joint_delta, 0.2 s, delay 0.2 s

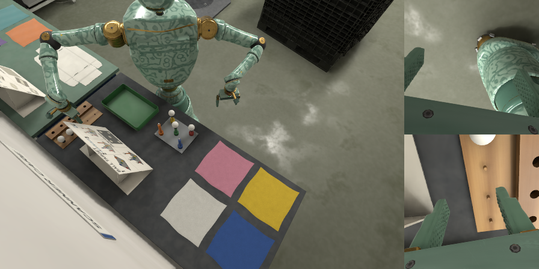R joints 77 94 -95 100 110 -79 69, 324 -553 116, -1 1 -100, -65 -76 0, 58. L joints 28 74 -45 128 95 -99 79, 322 340 100, 0 0 -100, 0 -100 0, 110. Torso joints 367. Base. Camera 1107 8 1227, -46 11 -88, 16 99 4

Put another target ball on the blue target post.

R481422506292553517398500 B500500500
